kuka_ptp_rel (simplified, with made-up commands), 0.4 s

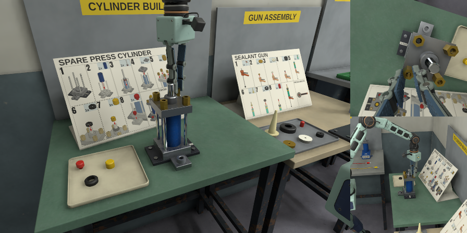R joints -37 35 -26 90 17 59 -21, 539 178 205, 0 0 -100, -46 89 0, 18. Torso joints 388. Base. Camera -9 458 400, 80 -40 -44, -45 -89 -1

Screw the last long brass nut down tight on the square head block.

PTP_REL {A1 -7.35, A2 2.71, A3 -11.03, A4 0.07, A5 7.56, A6 1.84, A7 41.12}
GRIP(11.5)
